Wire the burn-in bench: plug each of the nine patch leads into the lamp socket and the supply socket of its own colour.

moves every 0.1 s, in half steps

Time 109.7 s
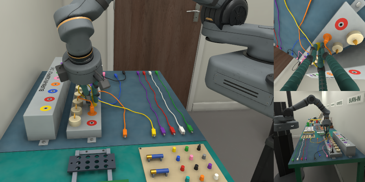C526 R469590411502590543498543410014e508485397

hold
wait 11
R500498500500500500510
R500498500500500500508
hold
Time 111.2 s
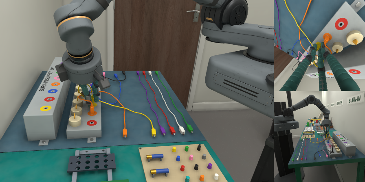C526 R468590411502590543498543410021e508485397

hold
R501488494
R500456478
R503422461494498499500
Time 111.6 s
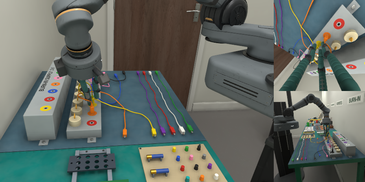C526 R468584408502590543499543410022e509483396

R506402454481498497500
R524404463466498496500
R557430482454496494500
R583458501448496491500
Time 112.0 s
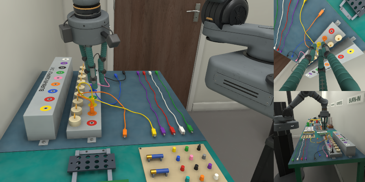C526 R477567402504598518502517402022e520467405

R591476512446496492500
R587488514446496492500
R585496515445496493500
R582500516445496493500
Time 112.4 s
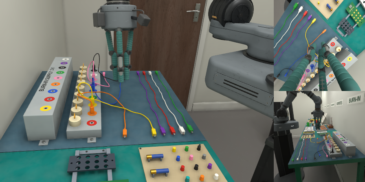C526 R495564404508597479506478403022e535458426

R579504517445496493500
R577512516444496495500
R576524515444496495500
R573538511444496495500
